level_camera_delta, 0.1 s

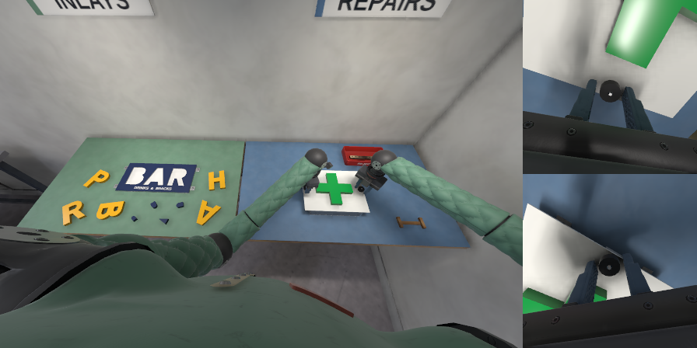R 474 796 475, 0 100 0, 68 0 -73, 37. L 211 796 486, 0 100 0, 11 0 -99, 37. Base. Camera 859, 0 82 58, 100 1 0

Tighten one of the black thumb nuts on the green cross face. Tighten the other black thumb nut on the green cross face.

R499500501500454500480 L501499499501455501480 B500500500
